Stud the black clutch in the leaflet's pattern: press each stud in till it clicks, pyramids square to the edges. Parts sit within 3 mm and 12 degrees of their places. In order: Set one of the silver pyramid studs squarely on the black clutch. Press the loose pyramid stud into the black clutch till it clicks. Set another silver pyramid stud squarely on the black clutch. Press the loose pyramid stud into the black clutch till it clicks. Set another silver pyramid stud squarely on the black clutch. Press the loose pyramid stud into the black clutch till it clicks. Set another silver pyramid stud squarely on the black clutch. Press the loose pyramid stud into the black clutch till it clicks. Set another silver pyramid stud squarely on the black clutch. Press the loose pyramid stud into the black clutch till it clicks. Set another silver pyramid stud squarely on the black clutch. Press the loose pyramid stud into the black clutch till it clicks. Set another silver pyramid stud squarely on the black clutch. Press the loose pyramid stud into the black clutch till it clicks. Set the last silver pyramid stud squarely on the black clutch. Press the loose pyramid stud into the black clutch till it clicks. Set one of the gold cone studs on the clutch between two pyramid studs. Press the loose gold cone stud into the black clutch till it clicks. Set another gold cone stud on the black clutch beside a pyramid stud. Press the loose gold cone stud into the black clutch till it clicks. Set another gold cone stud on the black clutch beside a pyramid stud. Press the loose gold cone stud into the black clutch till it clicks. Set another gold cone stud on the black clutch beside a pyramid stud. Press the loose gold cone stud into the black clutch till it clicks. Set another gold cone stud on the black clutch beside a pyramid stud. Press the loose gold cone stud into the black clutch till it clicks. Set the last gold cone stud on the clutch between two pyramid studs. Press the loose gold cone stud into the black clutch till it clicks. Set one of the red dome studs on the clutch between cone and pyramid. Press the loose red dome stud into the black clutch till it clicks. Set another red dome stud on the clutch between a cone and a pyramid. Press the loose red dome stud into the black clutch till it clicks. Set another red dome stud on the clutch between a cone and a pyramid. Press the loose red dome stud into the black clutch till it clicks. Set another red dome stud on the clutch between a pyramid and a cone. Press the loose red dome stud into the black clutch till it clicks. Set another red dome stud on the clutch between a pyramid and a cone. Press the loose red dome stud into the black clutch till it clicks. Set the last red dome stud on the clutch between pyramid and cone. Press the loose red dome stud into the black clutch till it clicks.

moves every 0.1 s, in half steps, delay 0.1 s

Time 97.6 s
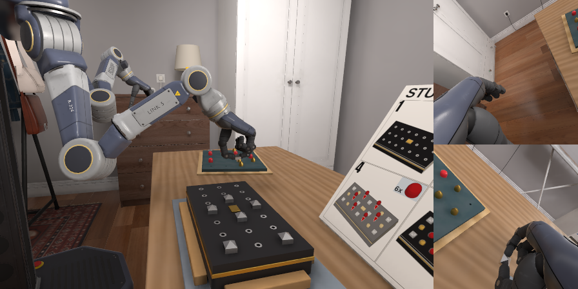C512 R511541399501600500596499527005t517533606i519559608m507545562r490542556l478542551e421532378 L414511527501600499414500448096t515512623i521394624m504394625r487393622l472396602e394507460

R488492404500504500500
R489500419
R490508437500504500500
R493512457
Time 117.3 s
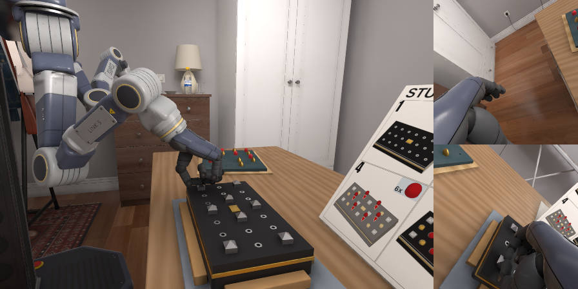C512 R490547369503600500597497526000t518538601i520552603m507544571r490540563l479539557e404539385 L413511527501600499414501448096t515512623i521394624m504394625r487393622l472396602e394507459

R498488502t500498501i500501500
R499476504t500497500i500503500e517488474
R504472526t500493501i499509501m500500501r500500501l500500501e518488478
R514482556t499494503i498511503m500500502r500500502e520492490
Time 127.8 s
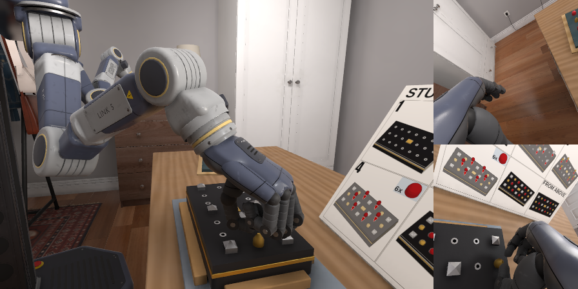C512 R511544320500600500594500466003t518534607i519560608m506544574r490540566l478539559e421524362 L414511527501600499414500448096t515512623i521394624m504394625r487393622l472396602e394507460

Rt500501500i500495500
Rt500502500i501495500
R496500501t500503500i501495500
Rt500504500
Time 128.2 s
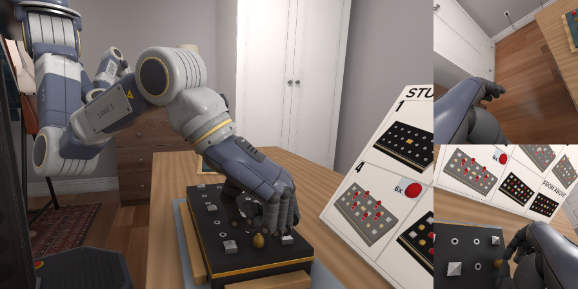C512 R511544320500600500594500466000t518535607i519554608m506544574r490540566l478539559e421524362 L414511527501600499414500448096t515512623i521394624m504394625r487393622l472396602e394507460

Ri500498499
Rt500504499
R496506501t500505499
R496514501t500503498i500497498
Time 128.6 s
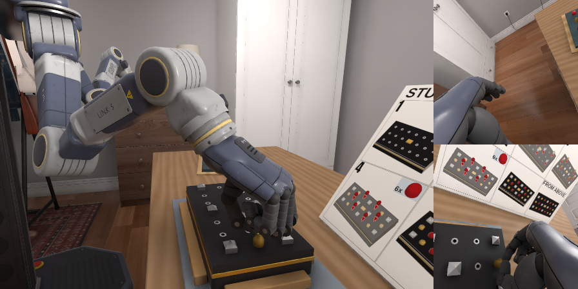C512 R511544320500600500594500466000t517540607i519552608m506544574r490540566l478539559e421524363 L414511527501600499414500448096t515512623i521394624m504394625r487393622l472396602e394507460

R496526501t500501498m500500497r500500498l501500498
R496540501t502510494i503489494r500500497
R495548503t503519488i504482488m500500497l501500497
R495552503t504524485i505479485m500500497r500500497
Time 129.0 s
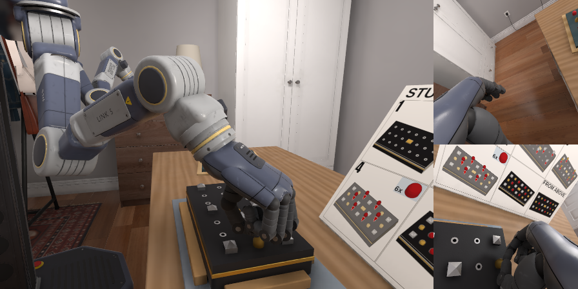C512 R511546320503600498594497465000t518540604i520551605m506544571r490540564l479539557e421525363 L413511527501600499414501448096t515512623i521394624m504394625r487393622l472396602e394507459

R495554503m500500497r500500497l500500498
Rm500500497r500500497l500500498
Rm500500497r500500497l500501498
Rt500499503i500500503m500500506r500500505l500500504
R495548503t500494503i498510503m500500503r500500504l500500503
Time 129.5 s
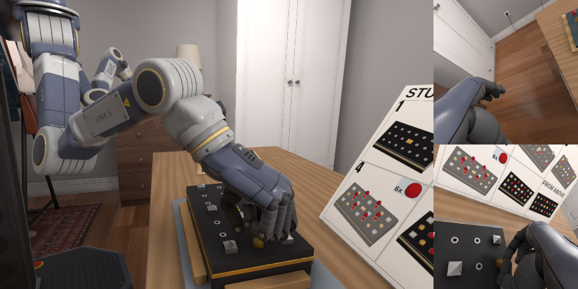C512 R511546320503600498594497466000t518540603i520551604m506544568r490540560l479539555e421525364 L413511527501600499414501448096t515512623i521394624m504394625r487393622l472396602e394507459

R496522501t500489503i498515503
R497494503m500500502r500500502l500500502
R496478511t500487507m500500502e514484487
R493474526t499489506i499503501
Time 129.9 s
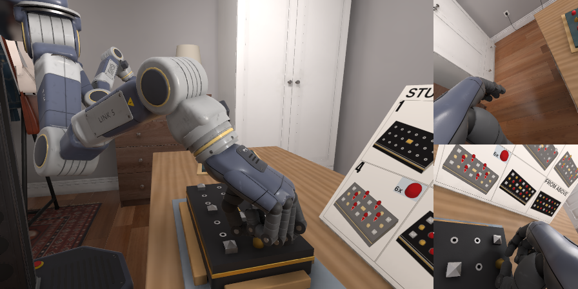C512 R512545320500600500594500466008t518531604i518564607m506544572r490540565l479539559e421524362 L415511526501600499414500449096t515512623i521394624m504394625r487393622l472396602e394507459

R493478555500498498500t500497502m500500501
R500492586t500501499
R503500602500498500500t500503499
R503500608t500502499
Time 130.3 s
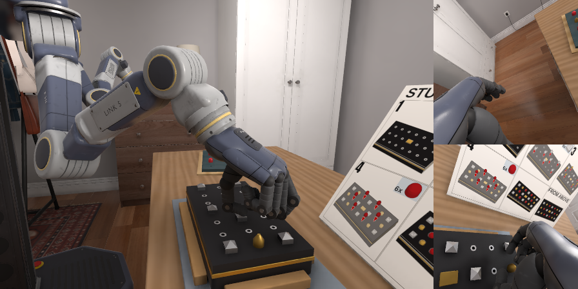C512 R512542334501600500594499466013t518527607i517566608m506544574r490540566l479539559e420528368 L414511527501600499414501448096t515512623i521394624m504394625r487393622l472396602e394507460

R503500608500496500500
R501500608
R501500608
R503500610500498502500e516502519
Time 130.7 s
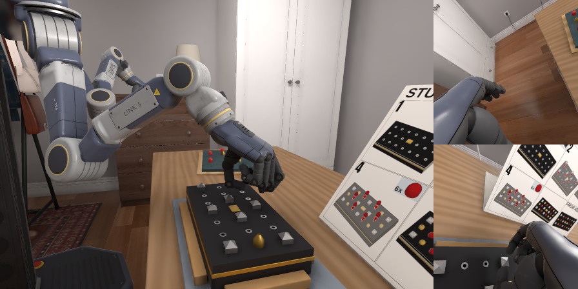C512 R513542355501600499595499468012t517528606i517566608m506543574r490540566l479539559e420531374 L414511527501600499414500448096t515512623i521394624m504394625r487393622l472396602e394507460

R503502610500496502500e519498514
R503502608
R501502608502498500500
R501502608502496500500
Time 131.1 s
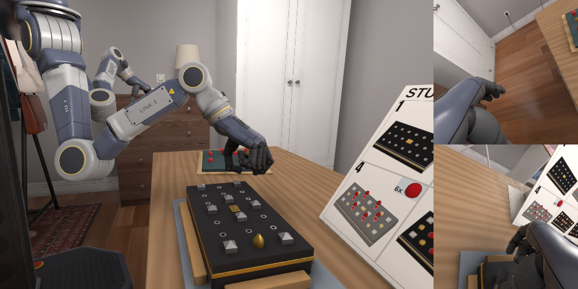C512 R514542382500600500595500470012t517528606i517566608m506543574r490540566l479539559e422533381 L414511527501600499414500448096t515512623i521394624m504394625r487393622l472396602e394507460

R501506608
R503510608500498500500
R502514606500498500500e537488519
R502516606500496500500e539486520
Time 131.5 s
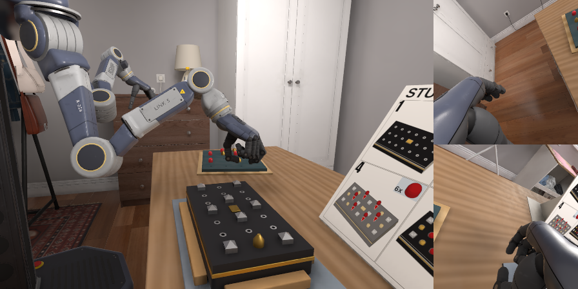C512 R515544407500600500596500472012t517528606i517566608m506543574r490540566l479539559e427532387 L414511527501600499414500448096t515512623i521394624m504394625r487393622l472396602e394507460

R502516606e540484526
R501516608e544482532
R500516606500498500500
R501516602500496498500
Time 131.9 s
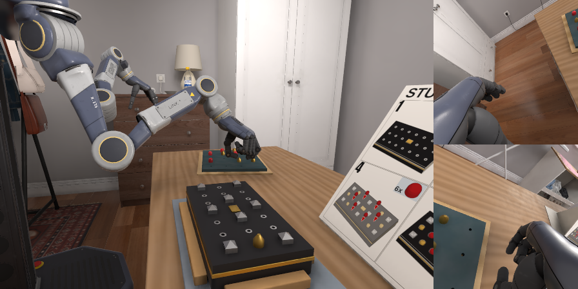C512 R516547427500600500596500473012t517528606i517566608m506543574r490540566l479539559e432530392 L414511527501600499414500448096t515512623i521394624m504394625r487393622l472396602e394507460

R501514590
R499514572502498500500
R498510549502498500500
R498508531
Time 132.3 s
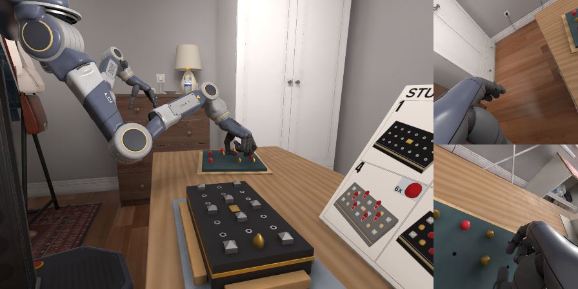C512 R517551448500600500597500475012t517528606i517566608m506543574r490540566l479539559e439527401 L414511527501600499414500448096t515512623i521394624m504394625r487393622l472396602e394507460

R499504515500498500500
R497502503
hold
hold
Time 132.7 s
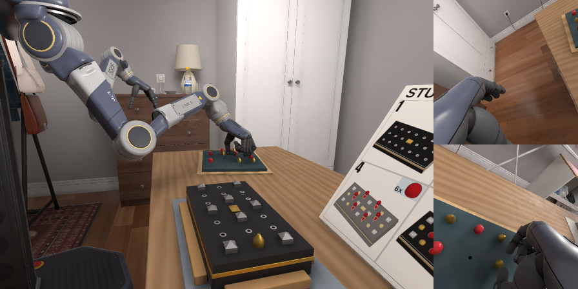C512 R517552451500600500597500476012t517528606i517566608m506543574r490540566l479539559e440526402 L414511527501600499414500448096t515512623i521394624m504394625r487393622l472396602e394507459

R496514499
R496526499
R496526499
R496518499
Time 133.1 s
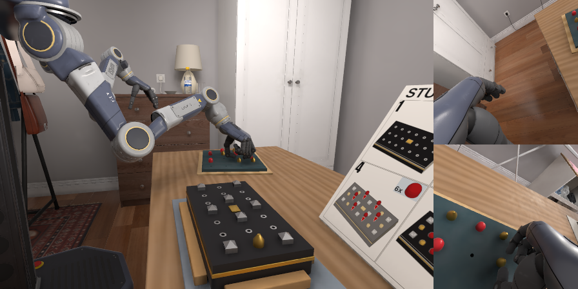C512 R517555451500600500597500476012t517528606i517566608m506543574r490540566l479539559e438528402 L414511527501600499414500448096t515512623i521394624m504394625r487393622l472396602e394507460

R496510501
hold
R496502501
hold
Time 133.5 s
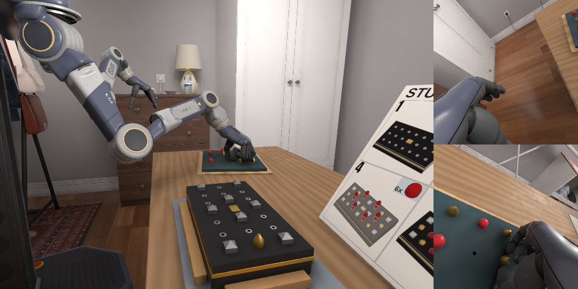C512 R517557451500600500597500476012t517528606i517566608m506543574r490540566l479539559e438528402 L414511527501600499414500448096t515512623i521394624m504394625r487393622l472396602e394507460

Rt500503500i500496500
Rt500504500i501495500
Rt500504500
Rt500503500i500495501
Ri500496501
Rt500502500i500495500
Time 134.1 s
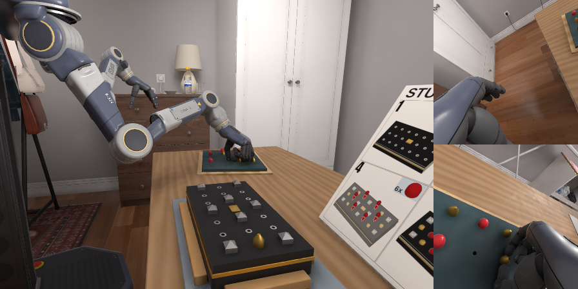C512 R517557451500600500597500476005t517532607i518560608m506543574r490540566l479539559e438528402 L414511527501600499414500448096t515512623i521394624m504394625r487393622l472396602e394507460

Rt500499499i500499499
Rt501502498i501498498m500500498r500501498l500500498
R496502501m500500497r500500497l501500497
R496492501t500504499i500496499m500500497
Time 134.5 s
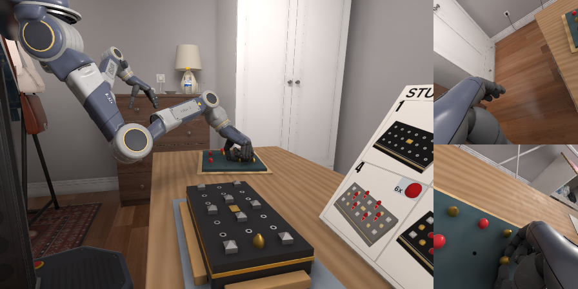C512 R517557451500600500597500476004t518532606i519559607m506544573r490540565l479539558e438528402 L414511527501600499414500448096t515512623i521394624m504394625r487393622l472396602e394507460

R496478499m500500497r500500497l501501497
R498460490m500500497r500500497e521484493
R499452476t500502499i500497499m500500497l500500498e522484487
R498460445t500501499m500500497r499501498l500501498e504496472
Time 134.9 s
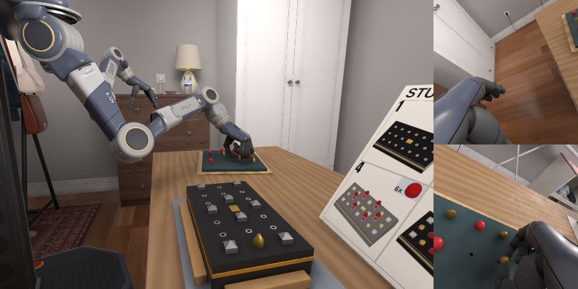C512 R517551449500600500597500476003t517533606i518559608m507544569r491540561l479540555e440527400 L414511527501600499414500448096t515512623i521394624m504394625r487393622l472396602e394507460

R498476416500498500500m500500499l500500499
R499484398
R498484394500498500500r500501500l500500501
R498484394
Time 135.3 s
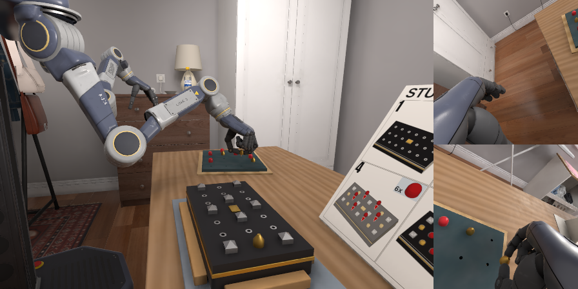C512 R517546433500600500597500477003t518533606i518559608m507544567r490541560l479540554e435529394 L414511527501600499414500448096t515512623i521394624m504394625r487393622l472396602e394507460

R498484394
R498484394498498500500e488496462
R498484394e492494461
R498486394e494494464
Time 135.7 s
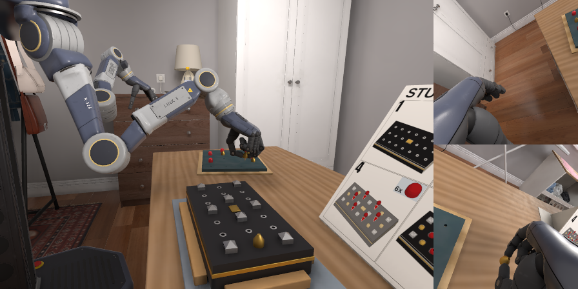C512 R518542406500600500598500478003t518533606i518559608m507544567r490541560l478541555e428531384 L414511527501600499414500448096t515512623i521394624m504394625r487393622l472396602e394507460

R498490394500498500500t500502499
R500492394t500501499m500500499l500500499
R500496394r500500499
R498498394t501502499i501496498
